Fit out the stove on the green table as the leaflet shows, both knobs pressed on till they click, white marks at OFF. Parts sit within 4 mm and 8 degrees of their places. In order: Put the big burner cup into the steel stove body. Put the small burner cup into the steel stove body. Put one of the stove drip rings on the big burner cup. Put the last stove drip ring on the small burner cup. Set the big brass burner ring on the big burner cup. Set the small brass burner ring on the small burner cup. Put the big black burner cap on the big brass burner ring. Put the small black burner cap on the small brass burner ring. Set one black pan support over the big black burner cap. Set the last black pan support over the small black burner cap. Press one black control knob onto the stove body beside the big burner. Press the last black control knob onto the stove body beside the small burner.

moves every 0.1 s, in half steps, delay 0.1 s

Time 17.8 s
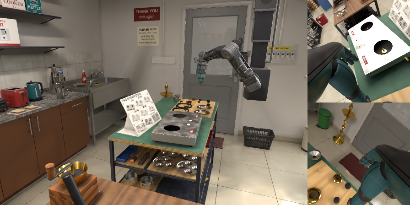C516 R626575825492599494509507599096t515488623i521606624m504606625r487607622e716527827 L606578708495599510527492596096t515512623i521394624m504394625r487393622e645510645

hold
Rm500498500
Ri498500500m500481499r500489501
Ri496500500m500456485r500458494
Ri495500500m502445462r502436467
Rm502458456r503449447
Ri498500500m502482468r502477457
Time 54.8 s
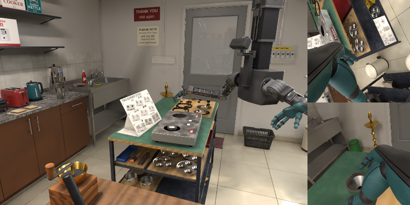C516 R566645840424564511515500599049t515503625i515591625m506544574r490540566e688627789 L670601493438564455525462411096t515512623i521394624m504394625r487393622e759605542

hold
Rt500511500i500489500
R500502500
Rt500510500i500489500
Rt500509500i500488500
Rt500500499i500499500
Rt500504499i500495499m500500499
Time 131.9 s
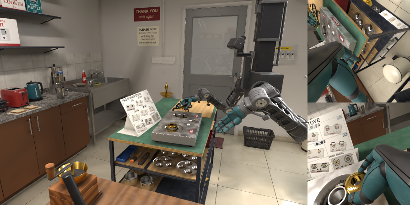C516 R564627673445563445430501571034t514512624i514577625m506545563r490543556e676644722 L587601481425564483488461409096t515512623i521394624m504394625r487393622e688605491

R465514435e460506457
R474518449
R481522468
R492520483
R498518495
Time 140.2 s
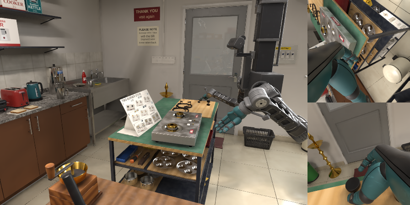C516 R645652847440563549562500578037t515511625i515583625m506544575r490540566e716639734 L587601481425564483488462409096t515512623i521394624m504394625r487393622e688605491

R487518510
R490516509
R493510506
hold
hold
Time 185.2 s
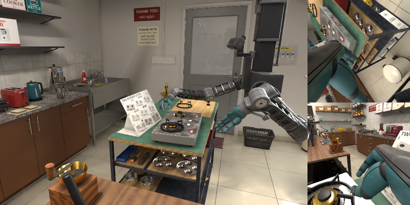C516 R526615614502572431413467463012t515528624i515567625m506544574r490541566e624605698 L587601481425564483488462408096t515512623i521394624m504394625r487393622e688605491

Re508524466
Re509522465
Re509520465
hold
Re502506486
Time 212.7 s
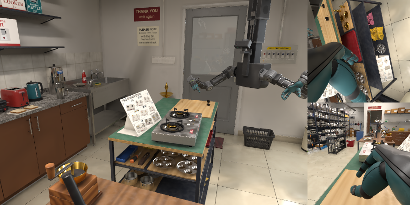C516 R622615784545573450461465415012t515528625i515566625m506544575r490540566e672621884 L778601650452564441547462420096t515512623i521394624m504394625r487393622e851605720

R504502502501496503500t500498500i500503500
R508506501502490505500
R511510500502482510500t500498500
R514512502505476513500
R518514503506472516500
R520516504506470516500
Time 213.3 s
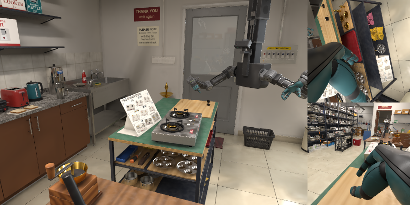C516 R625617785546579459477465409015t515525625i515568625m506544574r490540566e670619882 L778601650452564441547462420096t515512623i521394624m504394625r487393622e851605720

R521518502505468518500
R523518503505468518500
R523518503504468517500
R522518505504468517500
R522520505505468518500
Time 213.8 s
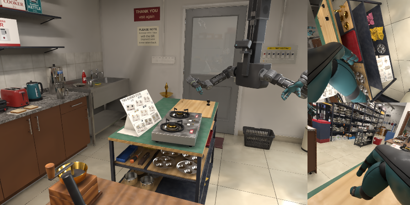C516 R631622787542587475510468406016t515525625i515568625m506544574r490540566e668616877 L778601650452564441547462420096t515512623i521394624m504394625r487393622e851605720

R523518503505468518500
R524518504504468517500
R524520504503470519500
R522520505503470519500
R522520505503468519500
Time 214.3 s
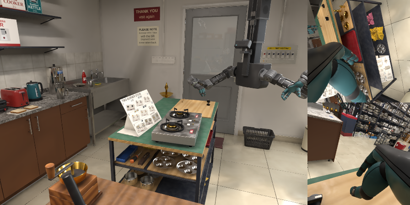C516 R637628788532594489541476412016t515525625i515568625m506544574r490540566e668614875 L778601650452564441547462420096t515512623i521394624m504394625r487393622e851605720

R524520506501468518500
R524520504501468518500
R524520506501468518500
R524520506501468518500
R524520506501470518500
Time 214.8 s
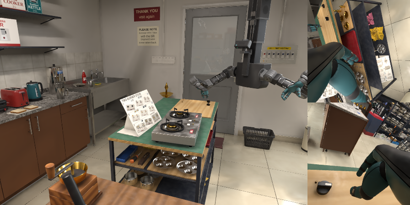C516 R642633790519598497565485426016t515525625i515568625m506544574r490540566e668614873 L778601650452564441547462420096t515512623i521394624m504394625r487393622e851605720

R524522506501470518500
R524520506500472515500
R520516504499474513500
R514512504500482511500
R509508504500488509500
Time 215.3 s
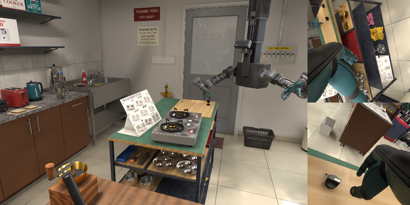C516 R647638791504600500584497446016t515525625i515568625m506544574r490540566e668615873 L778601650452564441547462420096t515512623i521394624m504394625r487393622e851605720

hold
R502502501500498500500
hold
hold
R507508509500498500500
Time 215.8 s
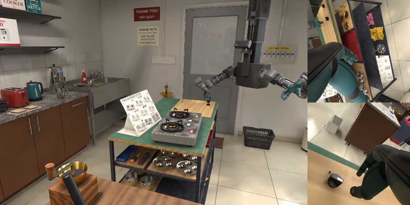C516 R648640792500600500587500451016t515525625i515568625m506544574r490540566e669615874 L778601650452564441547462420096t515512623i521394624m504394625r487393622e851605720

R515516522
R521526531500498500500
R524532534500498500500
R519534528500498500500
R511530516
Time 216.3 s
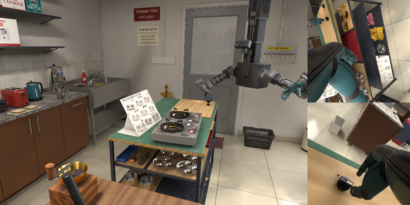C516 R653646798500600500588500452016t515525625i515568625m506544574r490540566e671620882 L778601650452564441547462420096t515512623i521394624m504394625r487393622e851605720

R504526506
R502522501
R500514500
hold
R500500500500498500500
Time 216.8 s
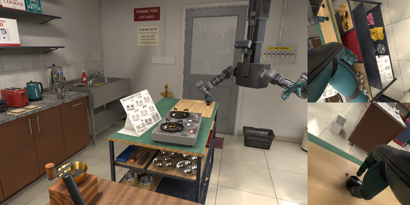C516 R654651800500600500588500452016t515525625i515568625m506544574r490540566e672622883 L778601650452564441547462420096t515512623i521394624m504394625r487393622e851605720

hold
hold
Rt500506500i500495500
hold
Rt500506500i500495500
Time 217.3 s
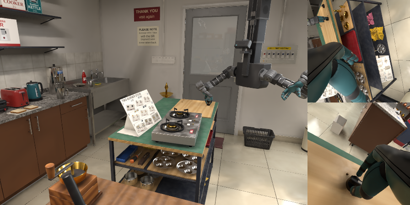C516 R654651800500600500588500453010t515529625i515565625m506543574r490540566e672622883 L778601650452564441547462420096t515512623i521394624m504394625r487393622e851605720

Rt500505500i500495500
Rt500505500i500495500
Rt500505500i501495500
Rt500505500i501494500
Rt500502499i500498499
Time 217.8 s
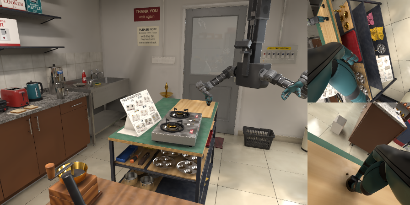C516 R654651800500600500588500453002t515535625i516560626m506543574r490540566e672622883 L778601650452564441547462420096t515512623i521394624m504394625r487393622e851605720

Rt501507497i501492497m500500499r500500499
Rt501514495i502487495m500500497r500500497
Rt502518494i503484494
Rm500500497r500500497
R500498500m500500497r500500497
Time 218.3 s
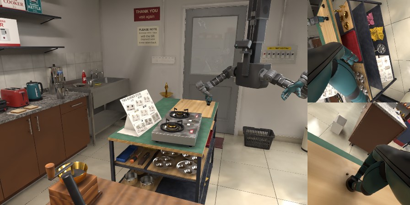C516 R654651800500600500588500453000t515537624i517558625m506544571r490541563e672622883 L778601650452564441547462420096t515512623i521394624m504394625r487393622e851605720

R500482500i502484494m500500497
R500462500m500500497r500500497e488482503
R498444499e477464508
R497434501m500500497r500501497e473458508
R497424501e471450507
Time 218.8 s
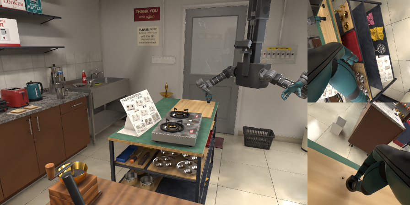C516 R653642800500600500588500453000t515537624i517558625m506544568r490541559e670618884 L778601650452564441547462420096t515512623i521394624m504394625r487393622e851605720

R500422500m500500497r500501498e475454502
R500434500e481462498
R501454498m500501497r500501499e487472499
R500476500e493484501
Re497494501
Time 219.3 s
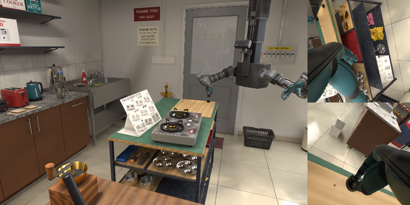C516 R654626800500600500588500453000t515537624i517558625m506544564r490542557e664607884 L778601650452564441547462420096t515512623i521394624m504394625r487393622e851605720

hold
hold
hold
B502502499
B507506497
B512510494
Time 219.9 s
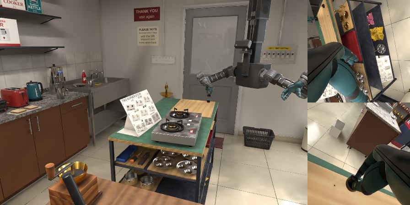C516 R653626800500600500588500453000t515537624i517558625m506545563r490543556e664607884 L778601650451564441546462420096t515512623i521394624m504394625r487393622e851605720

B517514492
B521519490
B525523488
Rt503516494r500501499 B530526486
B533530484
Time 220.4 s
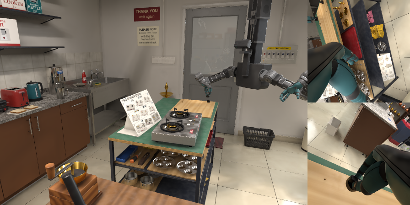C516 R646626789500600500586500450000t515537624i517558625m506545563r490543556e660607873 L764601634449564443543461418096t515512623i521394624m504394625r487393622e840605701

B536534482
B539538480
B542541478
B544544477
B545547476
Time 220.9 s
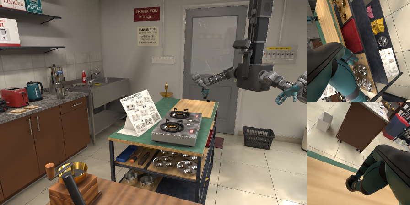C516 R634626771500600500582500443000t516537624i517558625m506545563r490543556e654607854 L740601608445564447537462415096t515512623i521394624m504394625r487393622e821605668

R501500498 B546550475
B547553474
B547555474
B546556473
B545557473
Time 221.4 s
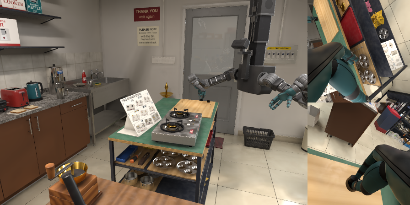C516 R621626750500600500577500436000t516537624i517558625m506545563r490543556e649607834 L712601578441564452530461413096t515512623i521394624m504394625r487393622e801605636

B544558473
B542558473
B540558473
B538557474
B536556475
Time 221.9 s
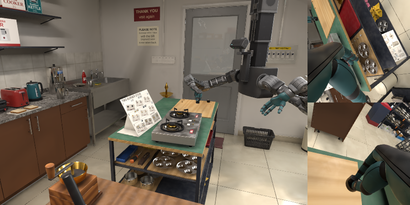C516 R606626725500600500570500428000t516537624i517558625m506545563r490543556e642607803 L678601544436564458520462410096t515512623i521394624m504394625r487393622e769605588

B533554476
B530552477
B528549478
B525546479
B522542481
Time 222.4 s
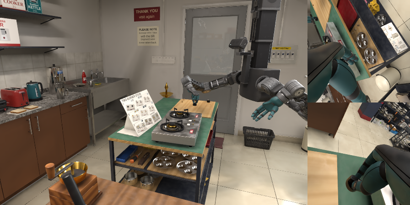C516 R596626706500600500563500423000t516537624i517558625m506545563r490543556e638607781 L652601520432564464512462408096t515512623i521394624m504394625r487393622e747605556

B519538483
B516534485
B514530487
B512525489
B509520491
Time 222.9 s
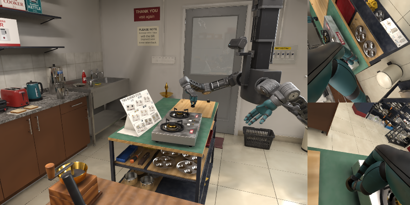C516 R591626696500600500559500420000t516537624i517558625m506545563r490543556e637607769 L638601507431564467507461408096t515512623i521394624m504394625r487393622e735605540

B506515493
Rt504516494i502483493 B504510496
hold
hold
hold
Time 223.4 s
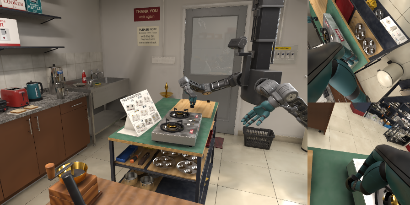C516 R589626692500600500558500419000t518537624i516558625m506545563r490543556e636607763 L633601503430564469506462408096t515512623i521394624m504394625r487393622e730605532

hold
Rt501516494i503484494
hold
hold
R497490488500504500500
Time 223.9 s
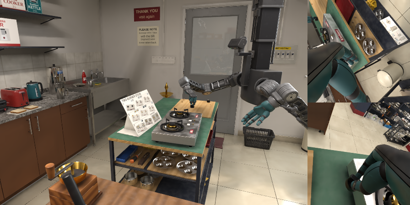C516 R589626692500600500558500419000t518537624i516558625m506545563r490543556e636607763 L633601503430564469506462408096t515512623i521394624m504394625r487393622e730605532

R493480471500510500500
R487470451500516500500t500516494
R483464434500520500500
R478460419500524500500
R476464409499528502500
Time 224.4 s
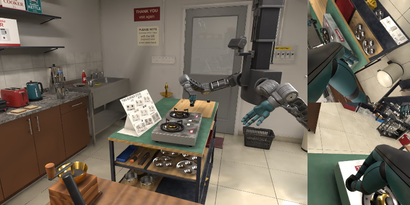C516 R585618678500600500545500411000t517537624i516558625m506545563r490543556e631604754 L633601503430564469506461408096t515512623i521394624m504394625r487393622e730605532

R475472402499530502500
R476480400500532500500
R475486397500532500500
R474490399499532502500
R474494399499532502500
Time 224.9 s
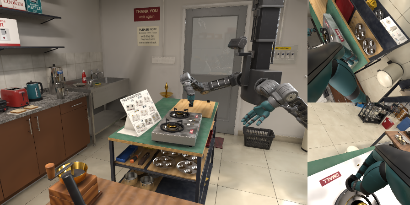C516 R579613655501600501521500402000t517537624i516558625m506545563r490543556e625600740 L633601503430564469506461408096t515512623i521394624m504394625r487393622e730605532

R475498397499532502500e489474434
R475504397499532502500
R474508399499532502500
R474516399499532502500e501472426
R475524402498530504500t500515494i503483493e501460433
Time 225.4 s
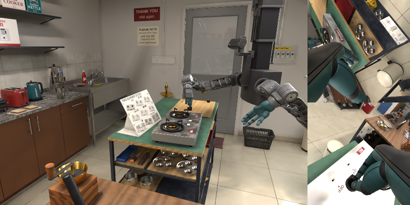C516 R572614625501600501489501401000t517537624i516558625m506545563r490543556e623591717 L633601503430564469506461408096t515512623i521394624m504394625r487393622e730605532

R476532414498528504500e504460441
R481534429499524502500e507462444
R485528448499518502500e506468455
R489520465499512502500e507478468
R492512483
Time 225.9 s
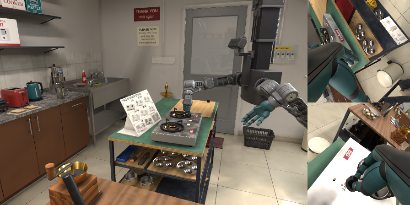C516 R567620608500600501471501404000t515537624i519558625m506545563r490543556e624583705 L633601503430564469506461408096t515512623i521394624m504394625r487393622e730605532

hold
Rt504516495
hold
R503502499499502502500
R512508497497508501500e493500521
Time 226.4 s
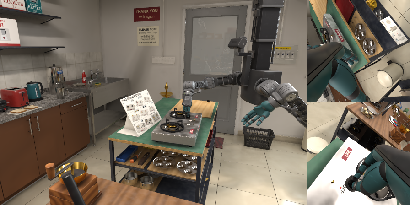C516 R567621607500600500470500405000t515536624i519558625m506545563r490543556e625582702 L633601503430564469506462408096t515512623i521394624m504394625r487393622e730605532

R527518494497512503500e488496534
R538526493497518503500e487488540
R546534489495520502500e490492537
R534532491495514502500e494498524
R519532495497508501500t504516494i500484493
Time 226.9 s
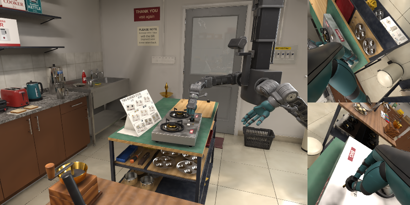C516 R575628605497600497457496410000t515536624i519558625m506545563r490543556e622580710 L633601503430564469506462408096t515512623i521394624m504394625r487393622e730605532

R504524500
R500518500
R500514500
R501512498
hold
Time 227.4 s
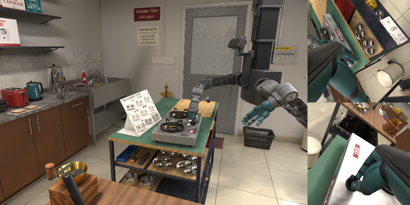C516 R576633604497600497455495411000t517536624i516558625m506545563r490543556e622583712 L633601503430564469506462408096t515512623i521394624m504394625r487393622e730605532

R500504500
hold
hold
R500504500500494500500
R500504500500490500500
R500504500500488500500
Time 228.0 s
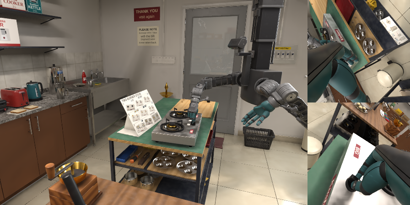C516 R576633604497600497457495410000t518536624i516558625m506545563r490543556e622583711 L633601503430564469506462408096t515512623i521394624m504394625r487393622e730605532

R501504498500486500500
R501504498500484500500t500516494i503485494
R500504500500484500500
R502504501500484500500
R503504499500486500500
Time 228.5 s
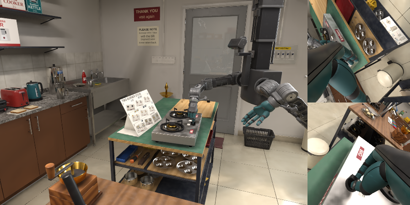C516 R576633604497600496469495405000t518536624i517558625m506545563r490543556e623585711 L633601503430564469506462408096t515512623i521394624m504394625r487393622e730605532

R501504498500486500500
R501504498500488500500
hold
hold
hold
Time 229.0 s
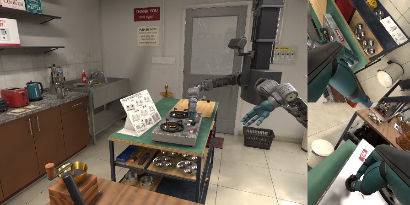C516 R576633604497600496478495403000t518536624i517558625m506545563r490543556e623586709 L633601503430564469506462408096t515512623i521394624m504394625r487393622e730605532

R503504499500496500500
R503504499500492500500
R501508498t499516494i502484494
R501514498
R503518499
R502522501
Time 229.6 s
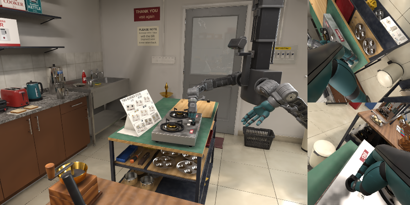C516 R576633604498600496481495402000t518536624i517557625m506545563r490543556e624587709 L633601503430564469506462408096t515512623i521394624m504394625r487393622e730605532

R500526500
R500528500
hold
hold
R502520501
R502510501
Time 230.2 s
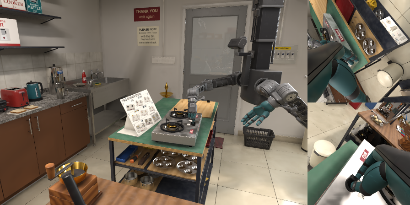C516 R576634604498600496481496402000t518535624i517557625m506545563r490543556e624587708 L633601503430564469506462408096t515512623i521394624m504394625r487393622e730605532

R503500499
R503494499e497490501
R500492500
hold
R501494498
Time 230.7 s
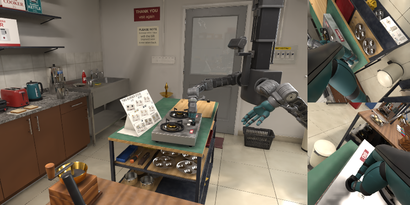C516 R576633604498600496481496402000t517536624i516558625m506545563r490543556e623586709 L633601503430564469506462408096t515512623i521394624m504394625r487393622e730605532

hold
Rt501513496i502488495
R501498498t500504499i500496499
R501500498t500499500i500501500
R500502500t500497500i500503500
R500500500t500496500i500505500
R500490500t499492500i499509500m500499505r500498504
R497476501i499507500m500499504r500497506
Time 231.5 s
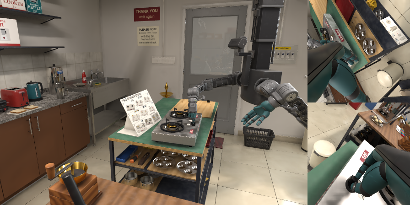C516 R576633604498600496481495402007t517532624i516562625m506545563r490543556e623586709 L633601503430564469506462408096t515512623i521394624m504394625r487393622e730605532

R488466503t499496500i499504500m500499508r500498507e497476497
R480462506r500499506e496462494
R470460509m500501504r500500504
R463464510m500500502r500500503
R468472508m500500502
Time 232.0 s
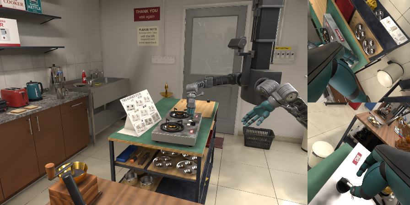C516 R571624606497600496481495402014t515526624i515568625m506544571r490541565e623579707 L633601503430564469506462408096t515512623i521394624m504394625r487393622e730605532

R476480505m500500502
R488490503m500500502
hold
R500500500
hold
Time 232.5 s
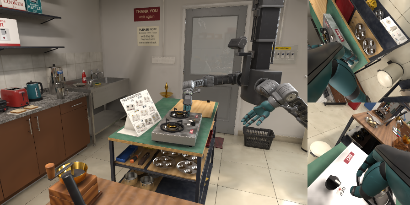C516 R567620607498600496481495402014t515526624i515568625m506543574r490541566e624578705 L633601503430564469506462408096t515512623i521394624m504394625r487393622e730605532

hold
Re500512496
R501500498e502524490
Re507536490
Re507536488
Re509536489
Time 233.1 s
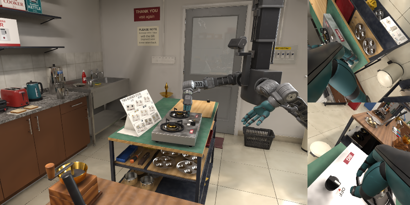C516 R567620606498600496481495402014t515526624i515568625m506543574r490541566e624582703 L633601503430564469506462408096t515512623i521394624m504394625r487393622e730605532

Re511534485
Re512532481
Re513528480
Re514526478
hold
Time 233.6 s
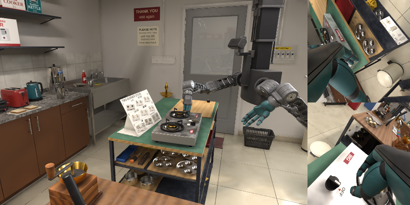C516 R567620607498600496481495402014t515526624i515568625m506543574r490541566e628592698 L633601503430564469506462408096t515512623i521394624m504394625r487393622e730605532

Re504508491
hold
hold
hold
R506498516t500499500i500501500
R513496536500502500500e485520555
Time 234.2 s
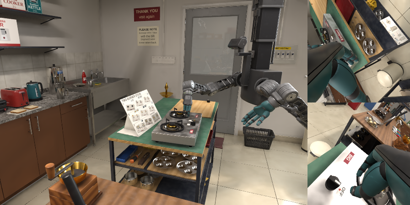C516 R567620607498600496481495402014t515526624i515568625m506543574r490541566e629593697 L633601503430564469506462408096t515512623i521394624m504394625r487393622e730605532

R521496562501506498500e478524586
R529496580501506498500
R534496593501506498500
R538496599501506498500
R538496604501508498500
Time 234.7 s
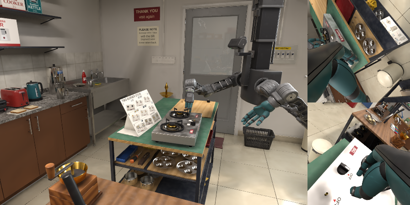C516 R573619623497600496477496403016t515525624i515569625m506543574r490541566e626602718 L633601503430564469506462408096t515512623i521394624m504394625r487393622e730605532

R537496605501508498500
R535496605501508498500
R535498605501508498500
R535500605501508498500
R535500605502506496500
